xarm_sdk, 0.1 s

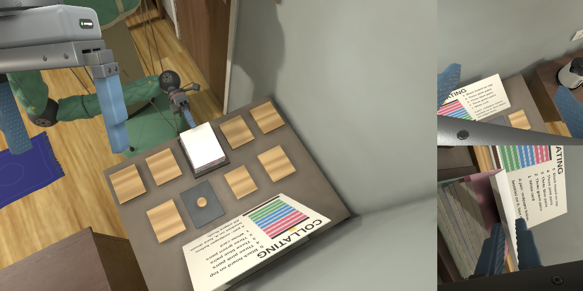R 534 42 903, 97 -19 -14, 14 -3 99, 14. L 760 -241 1591, 62 -38 -69, -67 -71 -21, 110. Base. Camera 946 -195 1859, -28 25 -93, 64 77 2
right.set_servo_cartesian([534.3, 41.6, 902.6, 98.1, 0.0, 78.7])
right.set_gripper_position(112)
left.set_servo_cartesian([760.2, -241.1, 1590.6, -162.7, -43.9, -55.5])
left.set_gripper_position(850)
base.move(0.0, 0.0, 0.0)

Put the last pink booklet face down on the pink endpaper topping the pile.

right.set_servo_cartesian([534.0, 41.1, 902.7, 100.0, 0.0, 78.7])
right.set_gripper_position(158)
left.set_servo_cartesian([760.2, -241.1, 1590.7, -162.6, -43.9, -55.6])
base.move(-0.1, 0.0, 0.0)
